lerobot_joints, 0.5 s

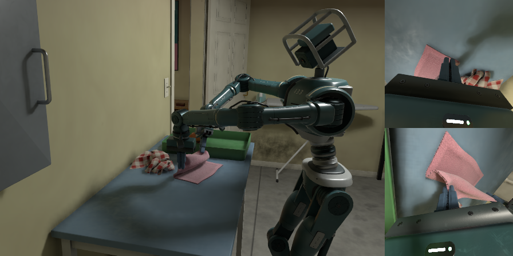R joints 98 37 -119 92 -58 38 13, 510 -85 68, 9 55 -83, -40 78 48, 3. L joints 90 24 -101 63 -80 77 -62, 584 148 76, -1 -10 -99, 99 -16 1, 2. Torso joints 460. Base. Camera 459 1408 561, 6 -97 -25, -100 -7 2
{"right_j1.pos": 98.1, "right_j2.pos": 37.4, "right_j3.pos": -119.1, "right_j4.pos": 92.1, "right_j5.pos": -58.0, "right_j6.pos": 38.1, "right_j7.pos": 13.3, "right_grip.pos": 2, "left_j1.pos": 90.1, "left_j2.pos": 23.9, "left_j3.pos": -100.9, "left_j4.pos": 62.6, "left_j5.pos": -79.8, "left_j6.pos": 77.3, "left_j7.pos": -62.0, "left_grip.pos": 2, "t1.pos": 459.9, "forward.pos": 0.0, "left.pos": 0.0, "turn_left.pos": 0.0}

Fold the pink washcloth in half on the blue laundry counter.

{"right_j1.pos": 105.7, "right_j2.pos": 46.2, "right_j3.pos": -113.2, "right_j4.pos": 105.5, "right_j5.pos": -59.8, "right_j6.pos": 42.1, "right_j7.pos": 4.3, "right_grip.pos": 2, "left_j1.pos": 102.0, "left_j2.pos": 31.7, "left_j3.pos": -98.8, "left_j4.pos": 77.8, "left_j5.pos": -74.8, "left_j6.pos": 86.3, "left_j7.pos": -54.3, "left_grip.pos": 0, "t1.pos": 460.4, "forward.pos": 0.0, "left.pos": 0.0, "turn_left.pos": 0.0}
